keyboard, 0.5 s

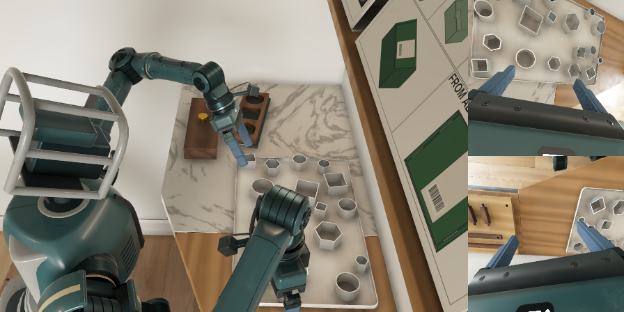R 75 739 501, 0 100 0, -27 0 96, 110. L 30 810 968, 43 86 -29, -13 -26 -96, 110. Base. Camera 986, 0 65 76, 100 0 0

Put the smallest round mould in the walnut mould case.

L> d10 r3 s12 i11 e12 l5
